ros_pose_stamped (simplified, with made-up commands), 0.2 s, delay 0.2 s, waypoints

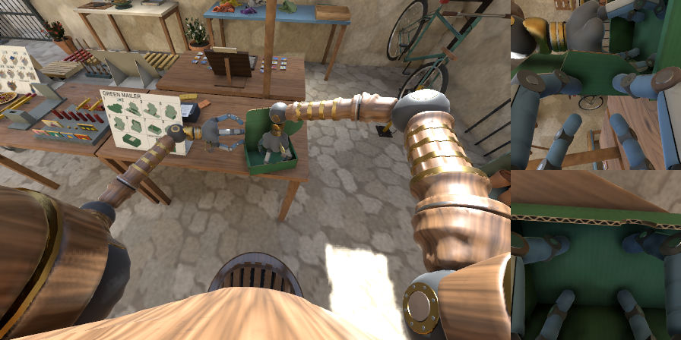R 691 -28 821, 1 0 -100, 41 91 1, 100, tips 0 -59 179, 59 0 179, 0 60 179, -60 0 179. L 709 144 964, 30 -94 -17, -71 -10 -70, 67, tips 0 43 179, 38 -1 176, 0 -43 178, -43 0 179. Base. Camera 105 10 1541, 56 6 -83, 10 -99 0
right_pose: {position: {x: 0.6907, y: -0.0279, z: 0.8210}, orientation: {x: 0.210, y: 0.978, z: 0.003, w: 0.003}}
right_gripper: {position: 0.0998}
right_thumb: {thumb_x: 0.0000, thumb_y: -0.0592, thumb_z: 0.1789}
right_index: {index_x: 0.0589, index_y: 0.0002, index_z: 0.1785}
right_middle: {middle_x: 0.0000, middle_y: 0.0602, middle_z: 0.1790}
right_ring: {ring_x: -0.0596, ring_y: 0.0002, ring_z: 0.1790}
left_pose: {position: {x: 0.7089, y: 0.1437, z: 0.9641}, orientation: {x: 0.397, y: -0.653, z: 0.627, w: 0.149}}
left_gripper: {position: 0.0665}
left_thumb: {thumb_x: 0.0000, thumb_y: 0.0433, thumb_z: 0.1786}
left_index: {index_x: 0.0375, index_y: -0.0006, index_z: 0.1761}
left_middle: {middle_x: 0.0001, middle_y: -0.0428, middle_z: 0.1785}
left_ring: {ring_x: -0.0425, ring_y: 0.0001, ring_z: 0.1788}
base: {forward: 0.0000, left: 0.0000, turn_left: 0.000}

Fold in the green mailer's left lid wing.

right_pose: {position: {x: 0.6897, y: -0.0288, z: 0.8075}, orientation: {x: 0.209, y: 0.978, z: -0.001, w: -0.002}}
right_gripper: {position: 0.1012}
right_thumb: {thumb_x: 0.0000, thumb_y: -0.0600, thumb_z: 0.1790}
right_index: {index_x: 0.0698, index_y: -0.0010, index_z: 0.1816}
right_middle: {middle_x: -0.0008, middle_y: 0.0617, middle_z: 0.1794}
right_ring: {ring_x: -0.0645, ring_y: 0.0011, ring_z: 0.1801}
left_pose: {position: {x: 0.7186, y: 0.1073, z: 0.9629}, orientation: {x: 0.397, y: -0.654, z: 0.627, w: 0.151}}
left_gripper: {position: 0.0650}
left_thumb: {thumb_x: 0.0000, thumb_y: 0.0428, thumb_z: 0.1785}
left_index: {index_x: 0.0421, index_y: 0.0003, index_z: 0.1793}
left_middle: {middle_x: 0.0001, middle_y: -0.0421, middle_z: 0.1785}
left_ring: {ring_x: -0.0406, ring_y: 0.0001, ring_z: 0.1788}
base: {forward: -0.0003, left: -0.0002, turn_left: 0.000}
